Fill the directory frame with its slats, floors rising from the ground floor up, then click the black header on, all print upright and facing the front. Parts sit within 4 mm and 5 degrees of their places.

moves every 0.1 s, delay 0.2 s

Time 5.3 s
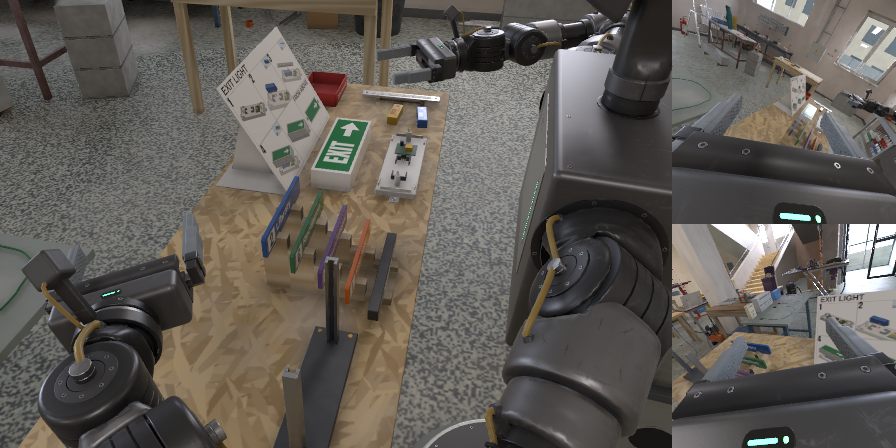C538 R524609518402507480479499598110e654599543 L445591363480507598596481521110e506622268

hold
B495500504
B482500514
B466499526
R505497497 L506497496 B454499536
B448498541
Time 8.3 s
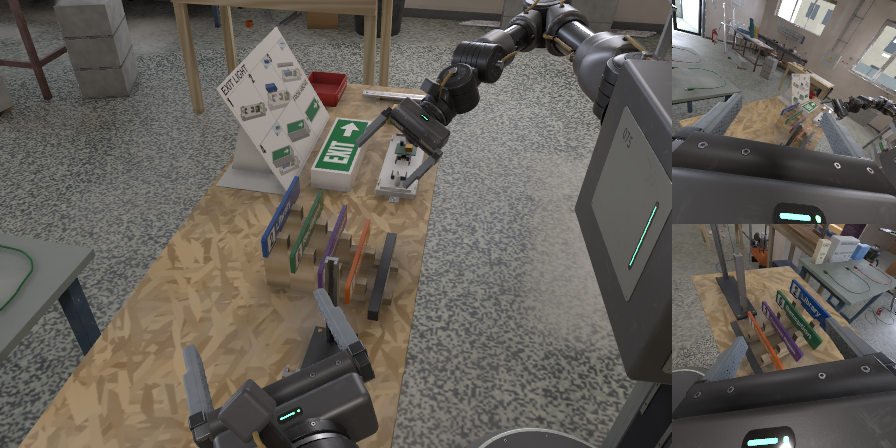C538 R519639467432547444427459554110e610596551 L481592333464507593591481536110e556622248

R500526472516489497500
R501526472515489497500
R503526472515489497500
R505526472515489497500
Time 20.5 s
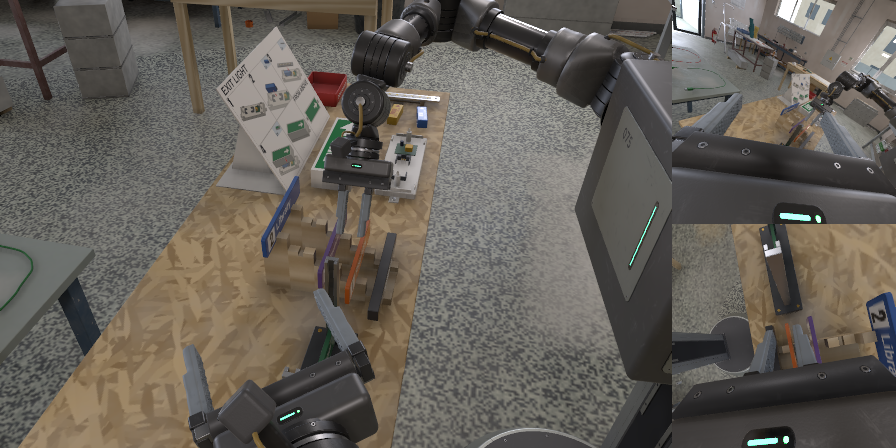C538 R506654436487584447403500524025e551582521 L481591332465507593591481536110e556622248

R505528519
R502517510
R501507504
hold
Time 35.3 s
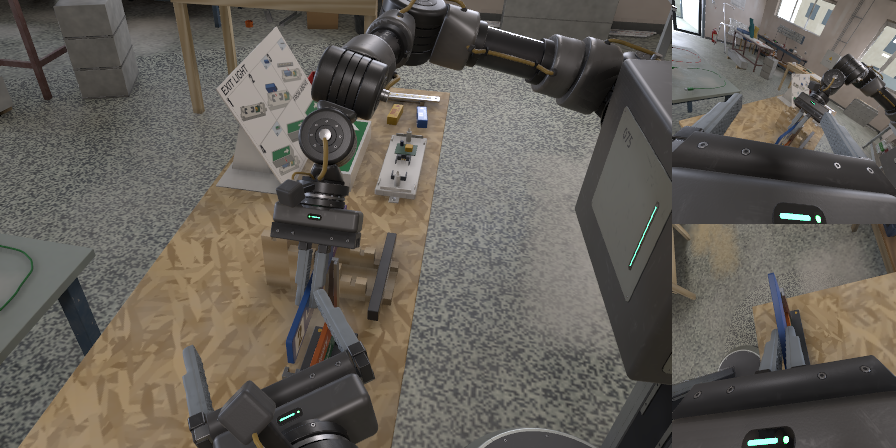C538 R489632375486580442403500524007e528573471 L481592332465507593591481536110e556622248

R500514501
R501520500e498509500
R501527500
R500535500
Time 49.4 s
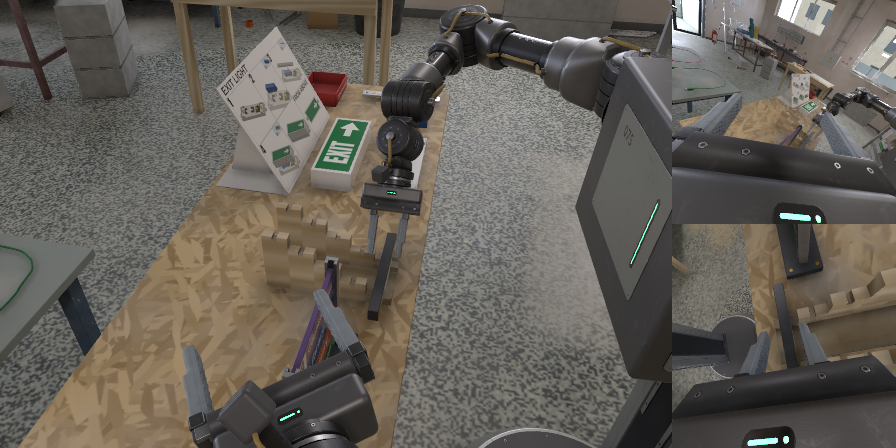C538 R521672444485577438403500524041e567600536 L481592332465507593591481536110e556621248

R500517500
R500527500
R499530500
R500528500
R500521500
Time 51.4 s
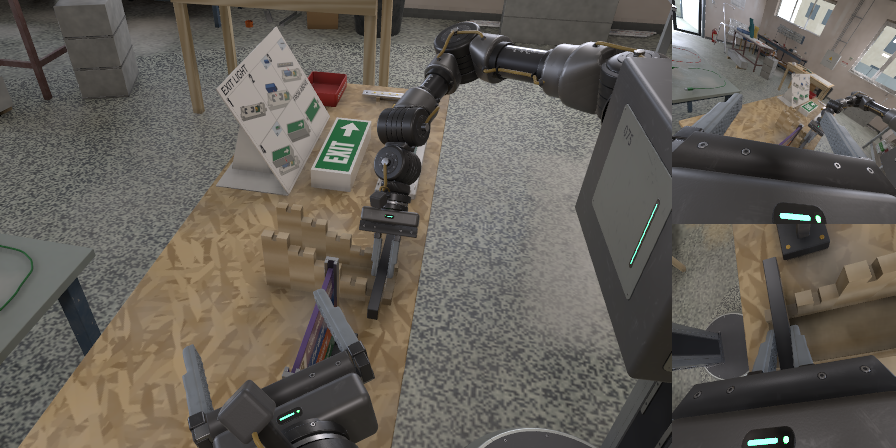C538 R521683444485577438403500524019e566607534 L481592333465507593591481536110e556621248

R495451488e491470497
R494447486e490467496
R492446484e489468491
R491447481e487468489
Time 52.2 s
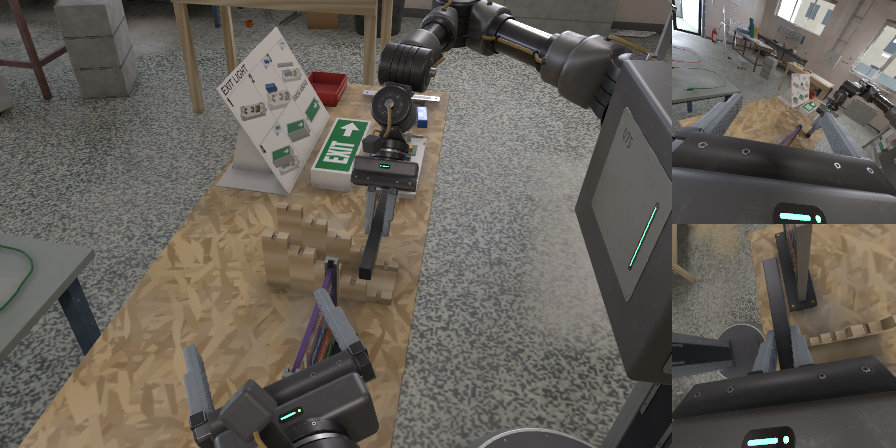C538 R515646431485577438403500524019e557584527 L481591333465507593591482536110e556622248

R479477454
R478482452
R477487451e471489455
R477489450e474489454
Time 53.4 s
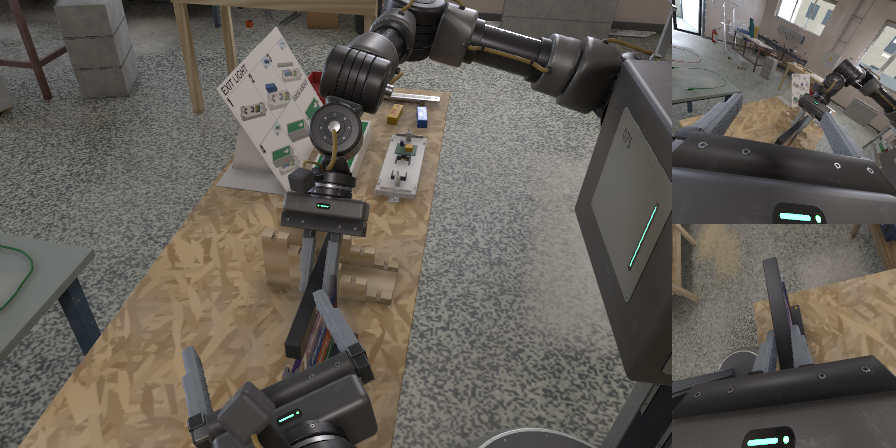C538 R490633380485577438403500523019e530575479 L481592332465507593591481536110e556622248

hold
hold
hold
R500500500
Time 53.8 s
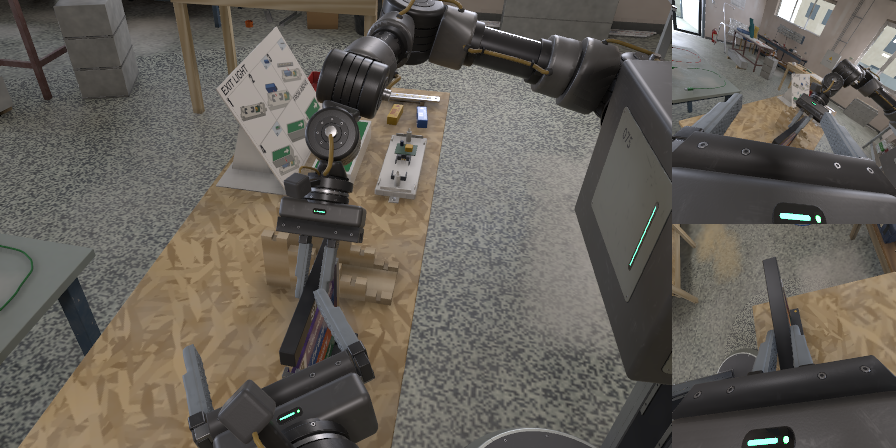C538 R490633380485577438403500524019e529575478 L481592332465507593591481536110e556622248

R500502501
R500504501
R500506501
R500506500
R500506500
R501506500
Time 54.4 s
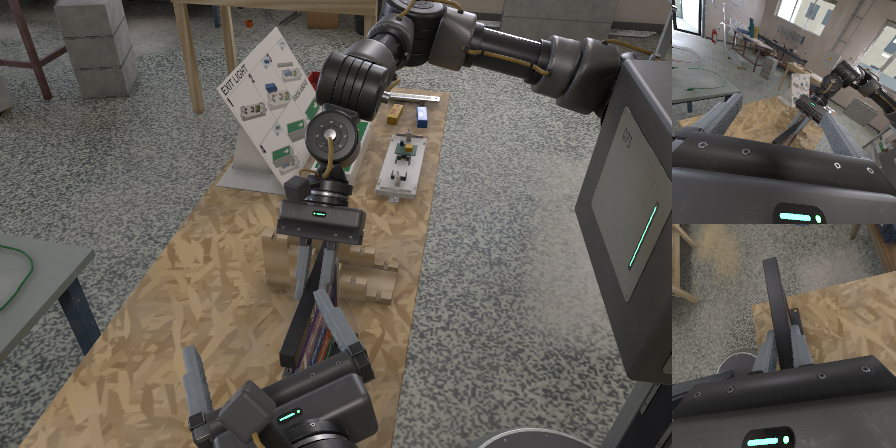C538 R490635380485577438403500524019e529577479 L481592332465507593591481536110e556622248

R501506500
R501506501
R500506501
R500506500
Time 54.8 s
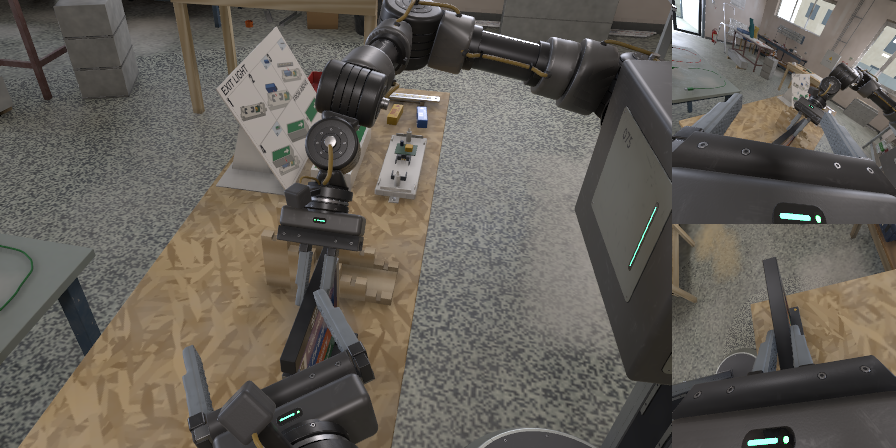C538 R490638380485577438403500523019e529578479 L481592332465507593591481536110e556622248

R500506500
R500508500
R500509500
R500500500
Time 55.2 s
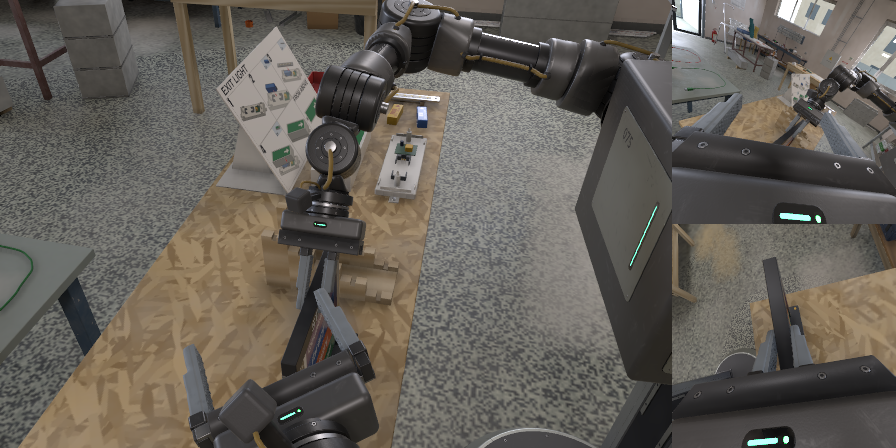C538 R490639380485577438403500523019e529579479 L481591333465507593591482536110e556622248

hold
hold
hold
hold
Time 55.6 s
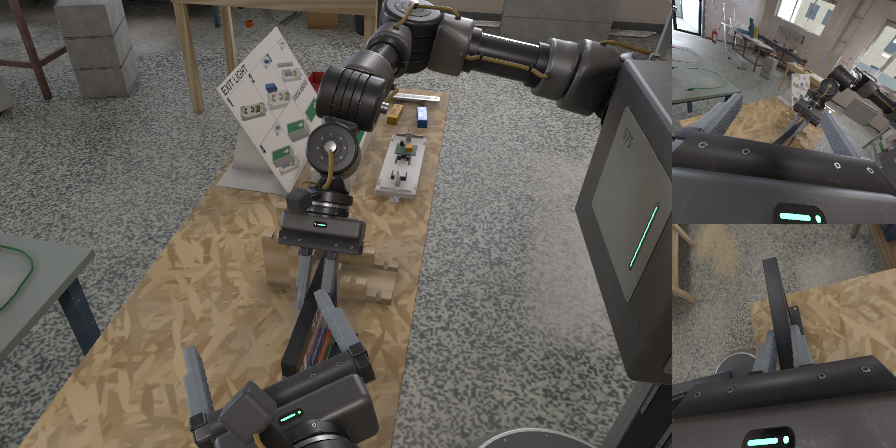C538 R490639380485577438403500523019e529579479 L481592332465507593591481536110e556622248

hold
hold
R500499500
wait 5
R500499500500500500530
hold
hold
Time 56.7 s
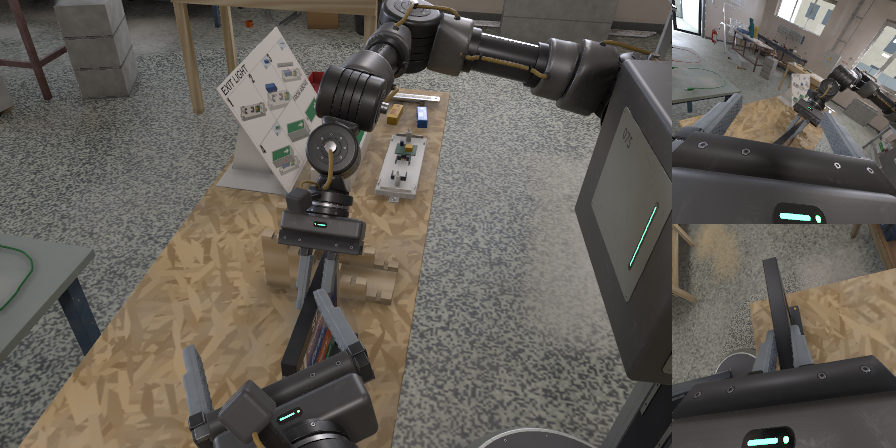C538 R490639380485577438403500523019e529579479 L481592332465507593591481536110e556622248

hold
hold
hold
R500496501500500500505
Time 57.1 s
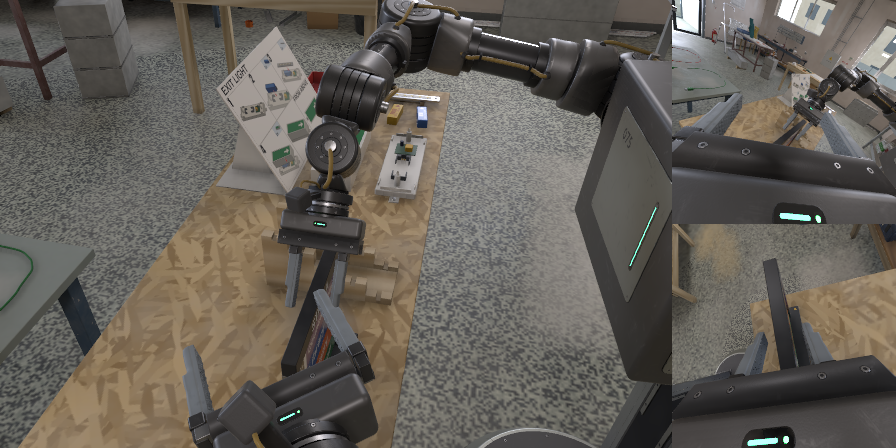C538 R490639380485577438403500523049e529579479 L481592332465507593591481536110e556622248

R501490503
R502481509500500500512
R504473517
R506466525500500500515
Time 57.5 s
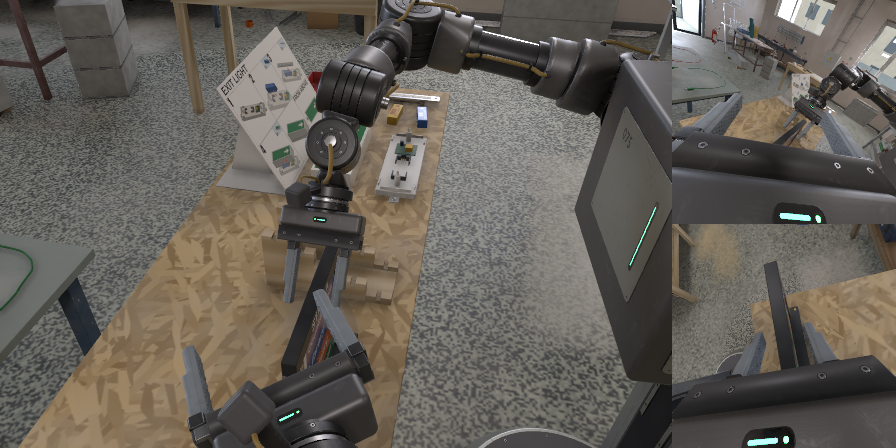C538 R490635381485577438403500523066e529577480 L481592332465507593591481536110e556622248

R508463531
R508464535500500500515
R508466538
R509470537500500499511
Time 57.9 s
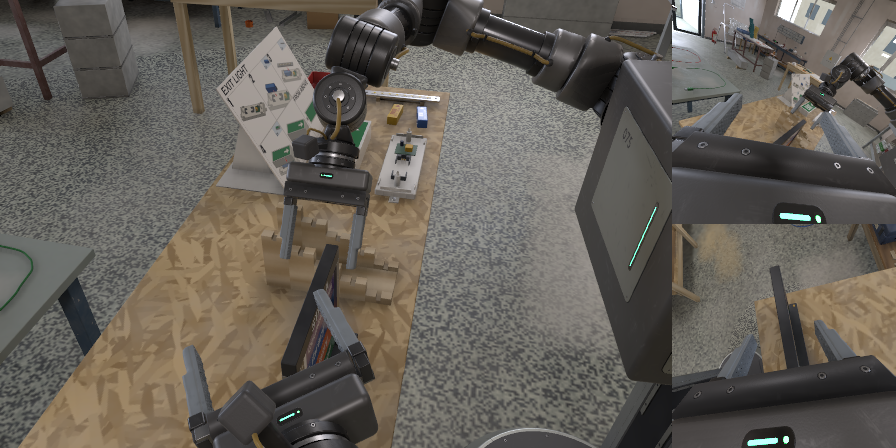C538 R493622392484577438403500524095e535569490 L481592332465507593591481536110e556622248

R508473535
R507479529500500500504
R505485521
R503491512
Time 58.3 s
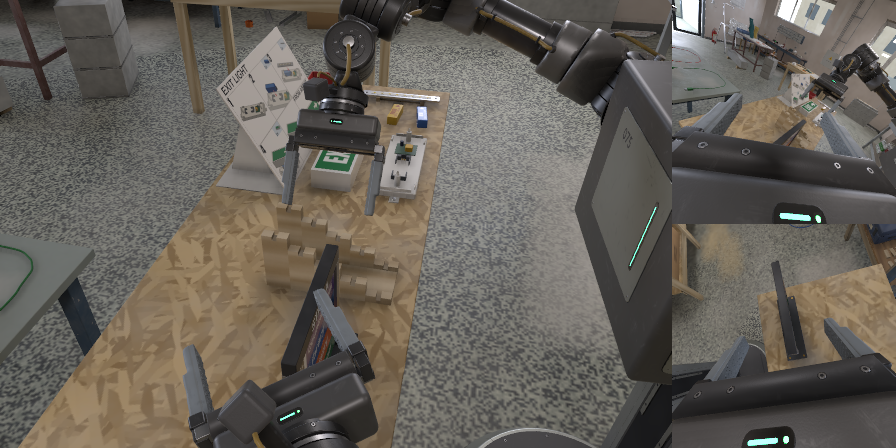C538 R497610407484576437403500524110e542563502 L481591333465507593591481536110e556622248

R501496505
hold
R500500500
hold
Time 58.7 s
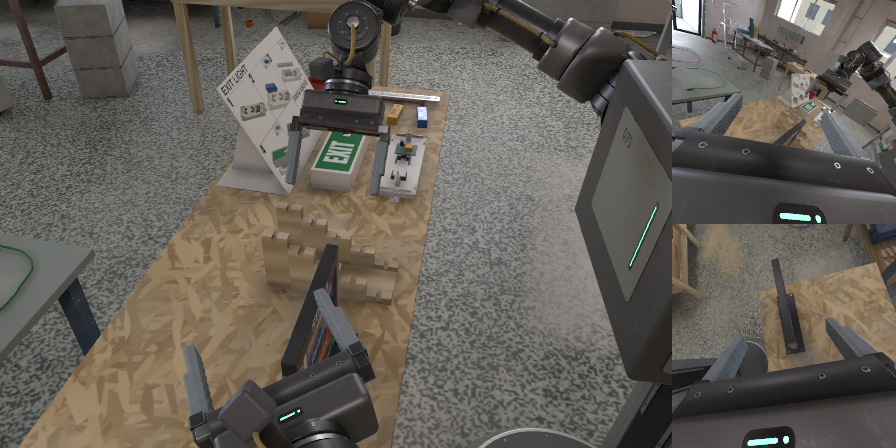C538 R497609409484576437403500524110e544562504 L481592332465507593591481536110e556622248

hold
hold
hold
hold
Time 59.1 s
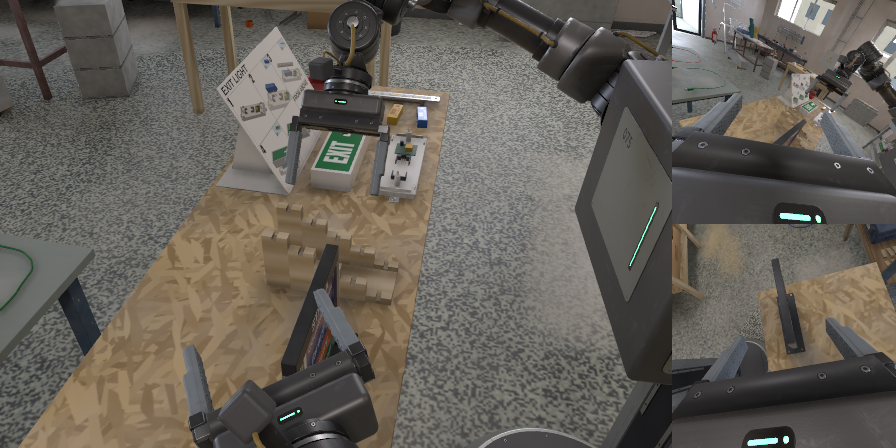C538 R497609409484577438403500524110e544562504 L481592332465507593591481536110e556622248

hold
hold
hold
hold
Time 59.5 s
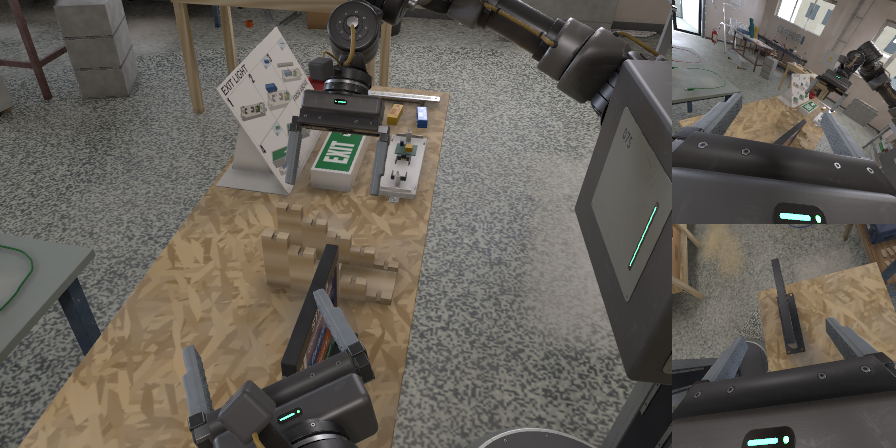C538 R497609409484577438403500524110e544562504 L481592332465507593591481536110e556622248

done
